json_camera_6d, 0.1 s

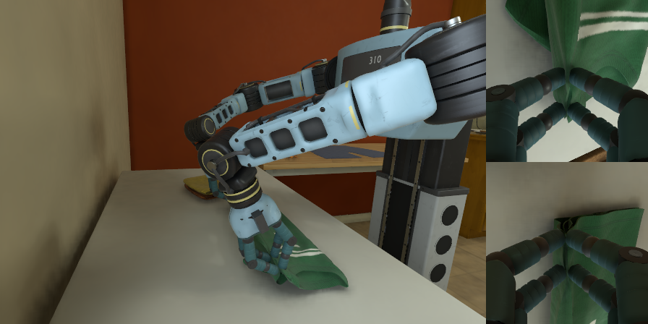R -39 101 845, 37 87 31, 88 -44 17, 0, tips 19 -9 129, 19 7 128, -19 9 129, -19 -8 129. L 56 178 502, 37 87 32, 88 -44 17, 0, tips 19 9 129, 19 -7 128, -19 -8 129, -19 8 129. Base. Camera 325, 4 -98 -21
{"right": {"position": [-0.039, 0.101, 0.845], "rotation": [-0.288, -0.213, 0.934, 0.883, -0.436, 0.173], "gripper": 0.000, "thumb": [0.019, -0.009, 0.129], "index": [0.019, 0.007, 0.128], "middle": [-0.019, 0.009, 0.129], "ring": [-0.019, -0.008, 0.129]}, "left": {"position": [0.056, 0.178, 0.502], "rotation": [-0.291, -0.214, 0.932, 0.880, -0.442, 0.174], "gripper": 0.000, "thumb": [0.019, 0.009, 0.129], "index": [0.019, -0.007, 0.128], "middle": [-0.019, -0.008, 0.129], "ring": [-0.019, 0.008, 0.129]}, "base": [0.000, 0.000, 0.000]}

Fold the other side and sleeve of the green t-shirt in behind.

{"right": {"position": [-0.049, 0.111, 0.844], "rotation": [-0.288, -0.213, 0.934, 0.884, -0.433, 0.174], "gripper": 0.000, "thumb": [0.019, 0.014, 0.115], "index": [0.019, -0.027, 0.103], "middle": [-0.019, -0.026, 0.103], "ring": [-0.019, 0.026, 0.103]}, "left": {"position": [0.045, 0.188, 0.501], "rotation": [-0.291, -0.214, 0.932, 0.882, -0.438, 0.174], "gripper": 0.000, "thumb": [0.018, -0.015, 0.114], "index": [0.019, 0.028, 0.103], "middle": [-0.019, 0.026, 0.103], "ring": [-0.019, -0.027, 0.102]}, "base": [0.000, 0.000, 0.000]}
